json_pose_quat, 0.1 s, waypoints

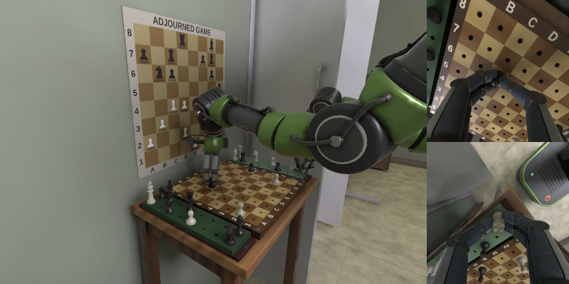R 444 -232 25, 0 0 -100, -79 61 0, 12, tips 0 -15 145, 12 15 146, -12 14 147. L 636 35 21, -3 14 -99, 38 -92 -14, 2, tips 0 10 144, 12 -10 146, -12 -8 145. Base. Camera 263 560 327, 55 -79 -28, -82 -57 0
{"right": {"position": [0.444, -0.232, 0.025], "rotation": [0.000, 0.443, -0.897, 0.002], "gripper": 0.012, "thumb": [0.000, -0.015, 0.145], "index": [0.012, 0.015, 0.146], "middle": [-0.012, 0.014, 0.147]}, "left": {"position": [0.636, 0.035, 0.021], "rotation": [0.071, -0.979, -0.193, 0.003], "gripper": 0.002, "thumb": [0.000, 0.010, 0.144], "index": [0.012, -0.010, 0.146], "middle": [-0.012, -0.008, 0.145]}, "base": [0.000, 0.000, 0.000]}

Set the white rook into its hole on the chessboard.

{"right": {"position": [0.445, -0.234, 0.025], "rotation": [0.001, 0.443, -0.896, -0.002], "gripper": 0.007, "thumb": [0.000, -0.013, 0.145], "index": [0.012, 0.013, 0.146], "middle": [-0.012, 0.013, 0.147]}, "left": {"position": [0.636, 0.035, 0.009], "rotation": [0.071, -0.979, -0.193, 0.004], "gripper": 0.008, "thumb": [0.000, 0.015, 0.145], "index": [0.012, -0.014, 0.146], "middle": [-0.012, -0.013, 0.146]}, "base": [0.000, 0.000, -0.001]}
